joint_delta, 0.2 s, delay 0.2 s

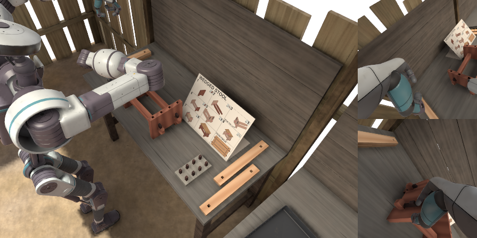R joints 99 -2 -106 110 50 -114 102, 483 169 172, 3 -44 -90, 100 2 3, 14, tips 21 33 153, 23 80 154, 8 54 93. L joints 127 81 -95 116 94 -67 12, 600 387 470, 0 0 -100, -91 42 0, 19, tips 24 -30 133, 25 -85 135, 9 -54 92. Torso joints 530. Base. Camera 52 -949 1323, 37 48 -79, 79 -62 0

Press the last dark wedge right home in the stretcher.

R492506495492505508493506t500500500i498512502m500500500 L502498501498500499500501t500500500i500500500m500500499 T499 B500500500
